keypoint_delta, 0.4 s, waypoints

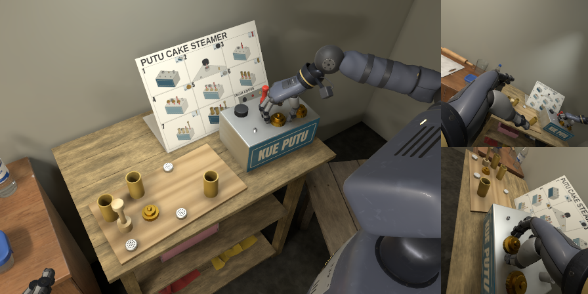R 183 723 759, 1 100 0, -100 1 3, 47, tips 15 16 124, 24 78 126, 7 78 126, -10 40 66, -22 39 59. L -160 459 147, 37 32 87, 89 16 -43, 96, tips 15 12 123, 21 -106 124, 4 -106 125, -13 -107 122, -28 -104 102. Camera 859, 1 75 66, 100 -2 0

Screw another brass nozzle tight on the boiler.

R500499500480501536518500468t500505500i500495500m500495500r500500500l500500500 L499501500499499500499499500
